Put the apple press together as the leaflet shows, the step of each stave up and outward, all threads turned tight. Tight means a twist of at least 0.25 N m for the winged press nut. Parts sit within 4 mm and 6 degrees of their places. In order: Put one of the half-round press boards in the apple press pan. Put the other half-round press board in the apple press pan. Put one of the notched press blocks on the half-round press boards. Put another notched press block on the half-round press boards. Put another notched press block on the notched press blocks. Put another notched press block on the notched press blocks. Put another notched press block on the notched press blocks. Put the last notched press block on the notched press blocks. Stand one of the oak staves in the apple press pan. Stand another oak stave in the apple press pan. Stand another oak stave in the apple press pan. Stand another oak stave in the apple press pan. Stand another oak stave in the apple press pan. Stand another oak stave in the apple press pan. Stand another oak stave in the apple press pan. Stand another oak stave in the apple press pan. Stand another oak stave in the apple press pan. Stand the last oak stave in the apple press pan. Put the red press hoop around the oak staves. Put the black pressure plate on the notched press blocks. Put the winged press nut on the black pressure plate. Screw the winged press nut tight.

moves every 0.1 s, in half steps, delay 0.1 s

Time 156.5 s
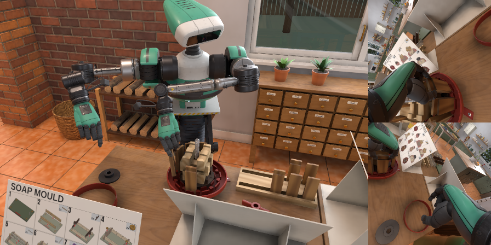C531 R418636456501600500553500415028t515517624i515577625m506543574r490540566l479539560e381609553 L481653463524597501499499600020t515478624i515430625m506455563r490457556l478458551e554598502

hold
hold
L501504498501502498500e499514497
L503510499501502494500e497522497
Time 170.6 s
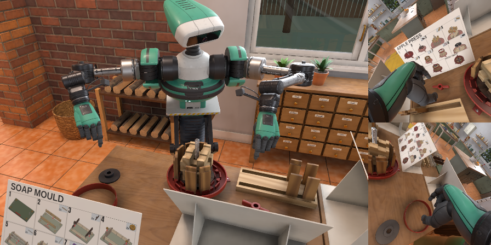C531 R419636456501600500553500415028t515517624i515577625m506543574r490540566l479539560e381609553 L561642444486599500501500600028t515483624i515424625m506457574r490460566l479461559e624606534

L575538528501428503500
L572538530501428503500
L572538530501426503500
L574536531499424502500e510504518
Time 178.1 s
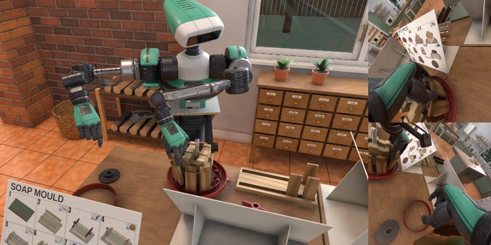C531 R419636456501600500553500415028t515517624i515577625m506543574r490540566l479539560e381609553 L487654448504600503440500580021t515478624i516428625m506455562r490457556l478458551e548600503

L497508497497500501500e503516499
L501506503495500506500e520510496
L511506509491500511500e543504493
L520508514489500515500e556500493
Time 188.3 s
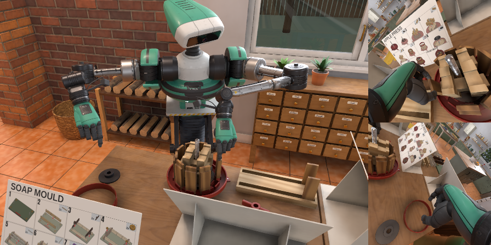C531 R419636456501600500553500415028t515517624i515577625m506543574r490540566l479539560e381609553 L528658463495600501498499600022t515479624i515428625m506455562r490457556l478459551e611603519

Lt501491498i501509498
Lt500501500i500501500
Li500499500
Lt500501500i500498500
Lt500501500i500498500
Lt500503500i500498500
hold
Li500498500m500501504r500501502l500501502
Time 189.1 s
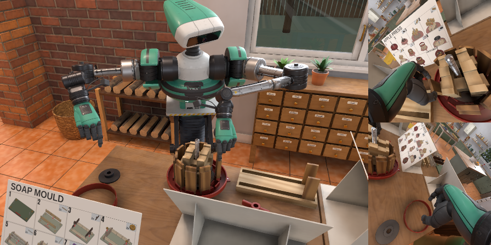C531 R419636456501600500553500415028t515517624i515577625m506543574r490540566l479539560e381609553 L528658463495600501498499600027t515482624i515425625m506455562r490457556l478459551e611603519

L502492501m500502507r500502506l500501503
L504476502m500502507r500501505l501503504
L508466501m500500506r500501503l501501505
L515468500m500499505r500500502
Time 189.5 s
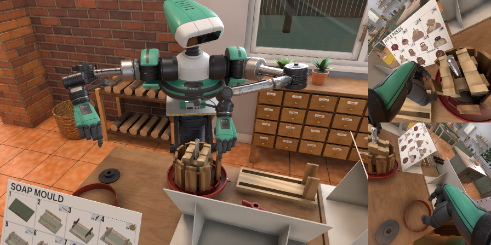C531 R419636456501600500553500415028t515517624i515577625m506543574r490540566l479539560e381609553 L529655463495600501498499600027t515483624i515424625m506457570r490459561l479461556e611602519

L531476499500496500500r500500502l500500503e518490519
L557484495500490500500r500500502e531490534
L587492493501478498500r500500502l500500502
L612498491501458498500r500500502
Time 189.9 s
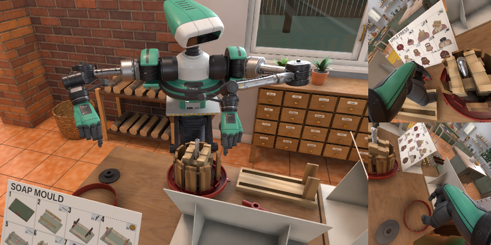C531 R418635456501600500553499415028t515517624i515577625m506543574r490540566l479539560e381608553 L540651462495600500490499600028t515483624i515424625m506456574r490459564l478461559e617600526

L628506490501444498500
L631508487500438496500r500501501
L633512488502436496500r500501501e525506536
L632514490502434496500e518504528
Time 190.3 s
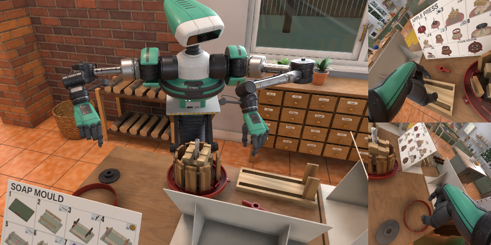C531 R419636456501600500553500415028t515517624i515577625m506543574r490540566l479539560e381609553 L566653460497600499451499587028t515483624i515424625m506456574r490460566l478461560e624603535

L632514490502434496500e515504525
L633514488502434496500
L631514487502436496500
L629518486502440496500
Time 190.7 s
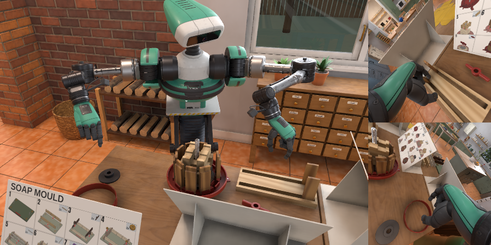C531 R419636456501600500553500415028t515517624i515577625m506543574r490540566l479539560e381609553 L590655457498600499420499560028t515483624i515424625m506456574r490460566l478461560e627605539

L613516488502452496500
L590518490501468498500
L564514494501484498500
L544510496
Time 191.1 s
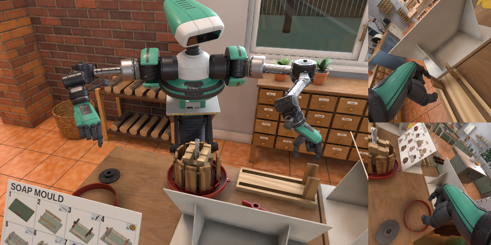C531 R419636456501600500553500415028t515517624i515577625m506543574r490540566l479539560e381609553 L612659455499600500406499534028t515483624i515424625m506456574r490460566l478461560e628607541

L525506498
hold
hold
hold
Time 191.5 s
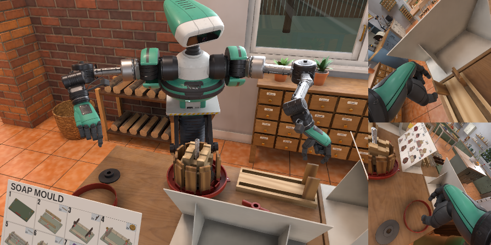C531 R419636456501600500553500415028t515517624i515577625m506543574r490540566l479539560e381609553 L616660455500600500406500533028t515483624i515424625m506456574r490460566l478461560e628607541

L503514499498498499500e500496500
L503528499
L503530499
L500524500
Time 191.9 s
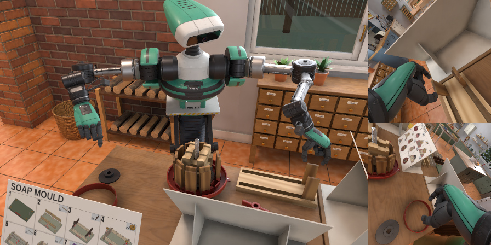C531 R419636456501600500553500415028t515517624i515577625m506543574r490540566l479539560e381609553 L617664455500600500405501533028t515483624i515424625m506456574r490460566l478461560e628607541

L500514500
L499506502
hold
hold
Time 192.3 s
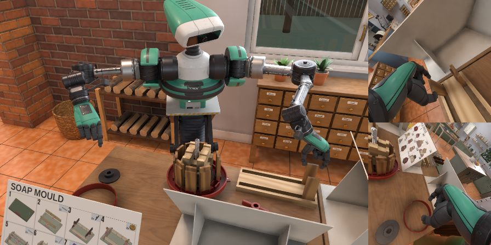C531 R419636456501600500553500415028t515517624i515577625m506543574r490540566l479539560e381609553 L617667455500600500405501533028t515483624i515424625m506456574r490460566l478461560e628608541

Lt501497500i500503500
Lt501495500i500505500
Lt500495500i500505500
Lt500496500i500505500
Lt500498500i500504499
Lt501491499i501510498m500500498r500499498l501500498
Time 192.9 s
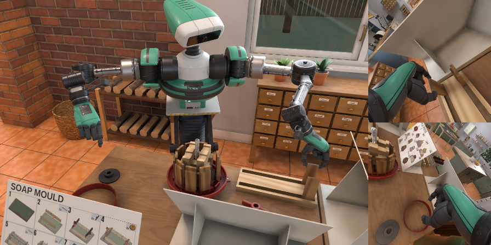C531 R419636456501600500553500415028t515517624i515577625m506543574r490540566l479539560e381609553 L617667455500600500405501533023t515480624i515428626m506456574r490460566l478461560e628608541

Lt501484496i502516496m500500497r500500497
Lt501483496m500500497r500500497l501500497
Lt501482496i502517496m500500497r500500497
L500498500m500500497r500500497l501500497
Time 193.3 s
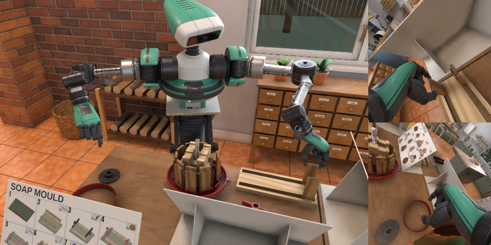C531 R419636456501600500553500415028t515517624i515577625m506543574r490540566l479539560e381609553 L617667455500600500405500533021t515478624i515429625m507456571r490460563l479461557e628608541

L500494500m500500497r500500497
L500480500m500500497r500500497l500500498
L500466500m500500497r500499497l500500498
L495462502
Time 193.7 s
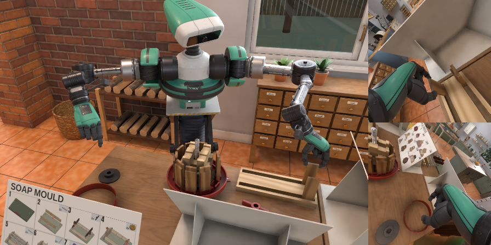C531 R419636456501600500553500415028t515517624i515577625m506543574r490540566l479539560e381609553 L617664454500600500405501533021t515478624i515429625m507456567r490460559l479461554e628607541

L487466505m500500497r500499498l500499498
L462470511
L433472518499502502500
L400474527497512503500m500499499r499499499l500499499e495490491
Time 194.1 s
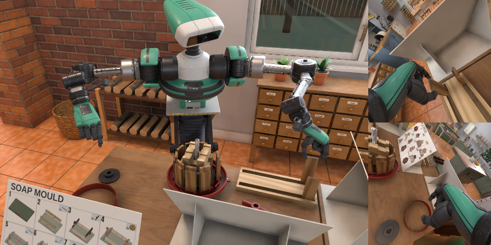C531 R419636456500600500553500415028t515517624i515577625m506543574r490540566l479539560e381609553 L609657457500600499406500533021t515478624i515429625m507456563r491459557l479460552e628606540

L379472533492522503500e493486490
L371474538489528504500e493488490
L370476540490530507500e490488484
L369486542490532507500e488488479
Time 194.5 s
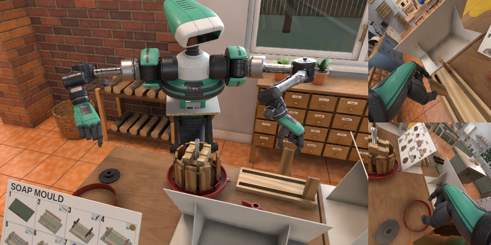C531 R419636456501600500553500415028t515517624i515577625m506543574r490540566l479539560e381609553 L587652463497600493412501547021t515478624i515429625m507455563r490458556l478459551e627603538

L367490541490534508500
L367492541491534509500
L369494542491534509500
L372500541491532509500e463494450
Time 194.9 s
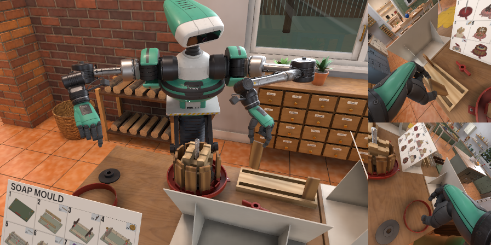C531 R419636456500600500553500415028t515517624i515577625m506543574r490540566l479539560e381609553 L556650472489599487427501568021t515478624i515429625m507455563r490458556l478459551e622602531

L378504537493530510500e453488448
L398508526496522509500
L421508515497516507500
L447512506
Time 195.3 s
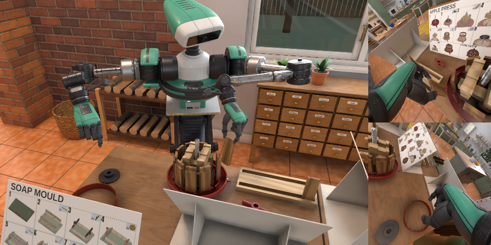C531 R418636456501600500553500415028t515517624i515577625m506543574r490540566l479539560e381609553 L536651478482597486438500579021t515478624i515429625m507455563r490458556l478459551e612601521

L464508501499504502500
L478506501
L485504500
L491500500
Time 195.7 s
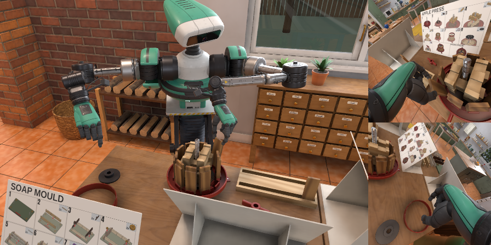C531 R419636456500600500553500415028t515517624i515577625m506543574r490540566l479539560e381609553 L529653478480597486440500580021t515478624i515429625m507455563r490458556l478459551e608601517

hold
hold
hold
L498508499
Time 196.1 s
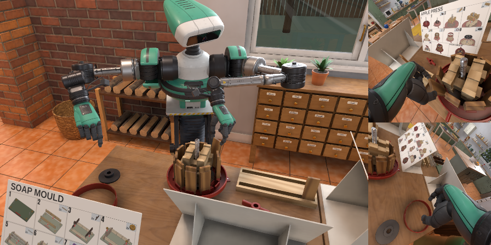C531 R419636456501600500553500415028t515517624i515577625m506543574r490540566l479539560e381609553 L528653478480597486440500580021t515478624i515429625m507455563r490458556l478459551e608601517

L496514498500498500500
L502514501
L505508502502500496500
L501506498506500492500
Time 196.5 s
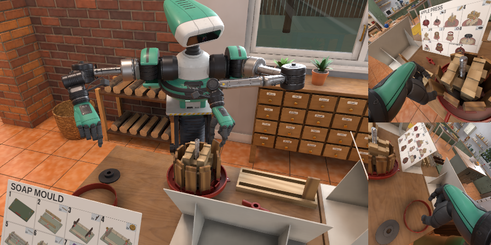C531 R419636456501600500553500415028t515517624i515577625m506543574r490540566l479539560e381609553 L529655478481597486440500580021t515478624i515429625m507455563r490458556l478459551e607602516

L488504492509500489500
L480506486511500485500
L479510484512500483500e452488471
L482512487508500486500
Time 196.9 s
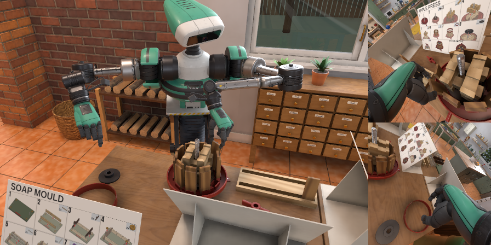C531 R419636456500600500553500415028t515517624i515577625m506543574r490540566l479539560e381609553 L526657477489599492440500580021t515478624i515429625m507455563r490458556l478459551e599601511

L488510492507500490500
L495506498
L498502499
hold
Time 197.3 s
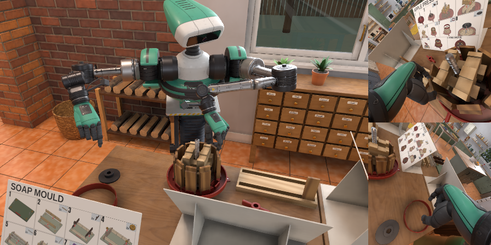C531 R419636456501600500553500415028t515517624i515577625m506543574r490540566l479539560e381609553 L524659475495600496440500580021t515478624i515429625m507455563r490458556l478459551e596601509

hold
Lt502487497i502513497r500499500
Lt501496499i501504499
Lt500501500i500499500r500501500
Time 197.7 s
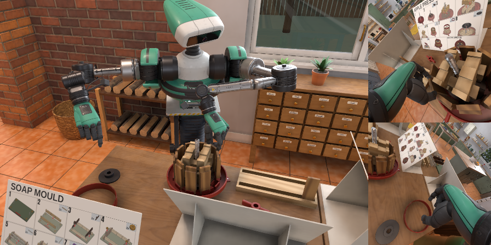C531 R419636456501600500553500415028t515517624i515577625m506543574r490540566l479539560e381609553 L524659475495600496440500580023t515479624i516428625m507455563r490458556l478459551e596601509

Lr500501500
Lt500502500i500498500
Lt500502500i500498500
Lt500503500i500497500
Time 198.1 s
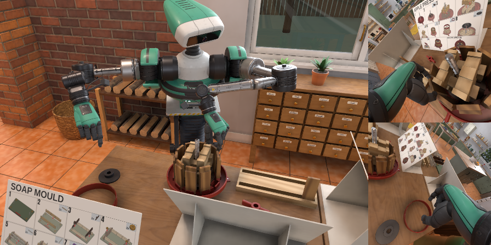C531 R419636456501600500553500415028t515517624i515577625m506543574r490540566l479539560e381609553 L524659475495600496440500580026t515481624i515426625m507455563r490459556l478459551e596601509

Lt500502500i500498500
L500498500
L502486501
L505472504e506476507
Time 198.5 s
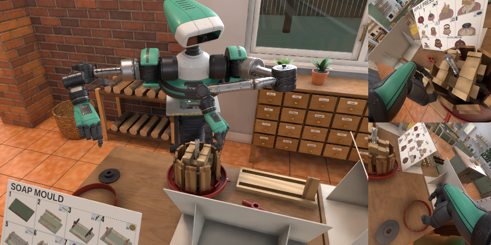C531 R419636456501600500553500415028t515517624i515577625m506543574r490540566l479539560e381609553 L524658475495600496440500580028t515483624i515424625m507455563r490459556l478459551e596600509

L509466504e508458512
L514470504m500500502r500500501l500501501e511464514
L531480494500498500500m500501506r500502503l501502503
L552488482500496500500m500502507r500501505l500501505
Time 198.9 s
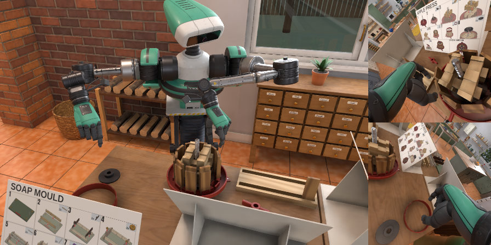C531 R418636456501600500553500415028t515517624i515577625m506543574r490540566l479539560e381609553 L528652475495600496440500580028t515483624i515424625m507456565r490459558l478460553e599594512

L578496468503490499500m500501507l500501504
L598500454503482499500m500500505r500500503
L609504449503476499500m500499504r500500502l501500502e552510539
L614506447501474498500r500500502e546508539
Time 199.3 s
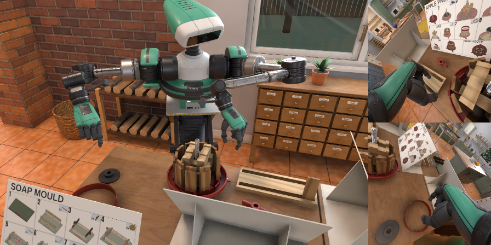C531 R419636456501600500553500415028t515517624i515577625m506543574r490540566l479539560e381609553 L546652467496600497431499572028t515483624i515424625m507457573r490460562l478461557e610597519

L614506447501472498500r500500502l501500502e539506535
L614510447502472496500r500500502l500500502
L615510445502472496500r500500502
L614516447502472496500r500500502
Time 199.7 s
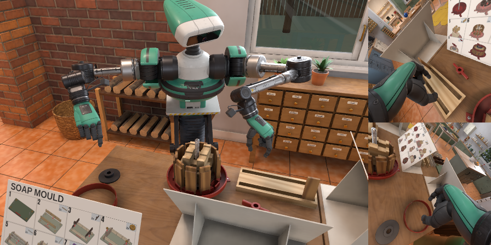C531 R419636456501600500553500415028t515517624i515577625m506543574r490540566l479539560e381609553 L570654455498600498418499557028t515483624i515424625m507456574r490460565l479461559e616599525

L613512444501472498500
L613512444501472498500e505504504
L611512445501474498500
L603512448501478498500
